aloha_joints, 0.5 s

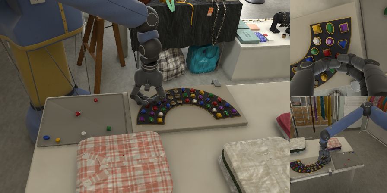R joints 113 9 -126 90 -58 23 -47, 818 29 14, 0 0 -100, -81 -59 0, 0, tips 0 -6 154, 15 5 155, -15 4 158. Torso joints 521. Base. Camera 1339 -530 725, -52 54 -66, 70 71 3
[1.980, 0.159, -2.203, 1.565, -1.012, 0.400, -0.814, 0.00, 0.000, -0.006, 0.154, 0.015, 0.005, 0.155, -0.015, 0.004, 0.158, 0.521, 0.000, 0.000, 0.000]

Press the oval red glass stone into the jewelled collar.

[1.988, 0.164, -2.197, 1.566, -1.021, 0.415, -0.821, 0.00, 0.000, -0.002, 0.154, 0.015, 0.002, 0.156, -0.015, 0.000, 0.156, 0.520, 0.000, 0.000, 0.000]
